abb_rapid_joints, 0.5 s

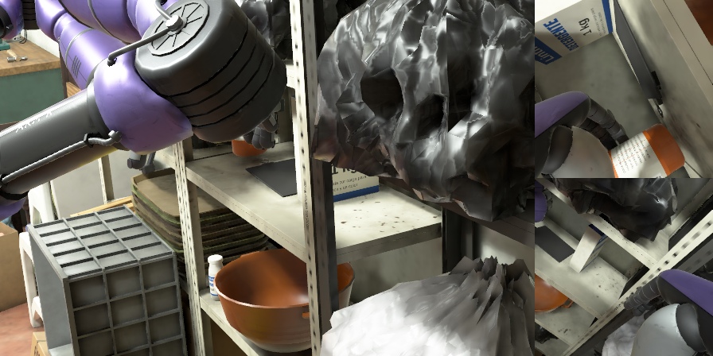R joints 123 46 -78 135 -90 99 -91, 523 -206 233, 0 0 -100, 100 0 0, 168, tips 26 -19 216, 37 182 218, 7 183 219, -22 184 213, -49 181 180. L joints 118 35 -124 123 17 -89 34, 848 348 121, 61 77 -21, -78 62 1, 76, tips 30 -30 217, 37 -133 219, 7 -132 219, -22 -131 212, -48 -131 191. Torso joints 446. Camera 58 -1507 614, 39 87 -31, 90 -43 -7
T_ROB_R: MoveAbsJ [122.6,45.6,-78.0,135.0,-89.8,98.6,-91.2], vmax, fine, tool0;
T_ROB_R: g_MoveTo 168.0;
T_ROB_R: Set_thumb [26.2,-18.5,216.2];
T_ROB_R: Set_index [36.9,182.3,218.3];
T_ROB_R: Set_middle [6.9,183.1,219.3];
T_ROB_R: Set_ring [-21.9,183.8,212.8];
T_ROB_R: Set_little [-49.1,180.7,180.0];
T_ROB_L: MoveAbsJ [117.5,35.4,-124.3,123.1,17.2,-89.5,34.1], vmax, fine, tool0;
T_ROB_L: g_MoveTo 76.3;
T_ROB_L: Set_thumb [30.3,-30.0,217.5];
T_ROB_L: Set_index [36.8,-133.0,219.1];
T_ROB_L: Set_middle [7.2,-132.1,218.9];
T_ROB_L: Set_ring [-22.0,-131.2,212.2];
T_ROB_L: Set_little [-47.9,-131.1,191.4];
Set_torso [446.0];

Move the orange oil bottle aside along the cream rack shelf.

T_ROB_R: MoveAbsJ [122.6,45.6,-78.0,135.0,-89.7,98.6,-91.3], vmax, fine, tool0;
T_ROB_L: MoveAbsJ [116.6,41.1,-124.8,116.2,6.1,-62.9,30.0], vmax, fine, tool0;
T_ROB_L: g_MoveTo 61.9;
T_ROB_L: Set_thumb [28.9,-62.1,211.5];
T_ROB_L: Set_index [36.4,-114.8,216.0];
T_ROB_L: Set_middle [7.2,-123.6,217.2];
T_ROB_L: Set_ring [-21.9,-128.1,211.6];
T_ROB_L: Set_little [-47.9,-130.9,191.3];
